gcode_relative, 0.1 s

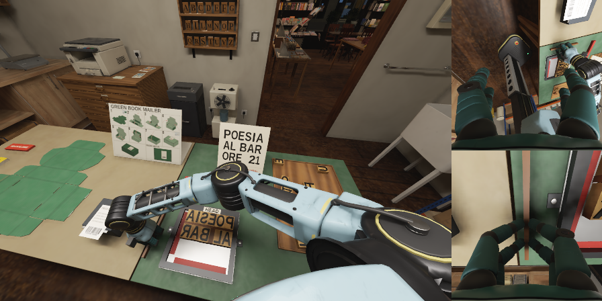R 398 144 34, 0 0 -100, -57 -82 0, 3, tips 18 -10 130, 19 9 130, -19 9 130, -19 -10 130. L 245 434 349, 0 -39 -92, 72 -64 27, 112, tips 19 66 131, 19 -66 131, -19 -66 131, -19 66 131. Base. Camera 127 -31 655, 65 -30 -70, -42 -91 0

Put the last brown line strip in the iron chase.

T1 G91 G1 X-2.6 Y-4.3 Z5.7 A0.0 B-0.1 C-2.6 S0.0
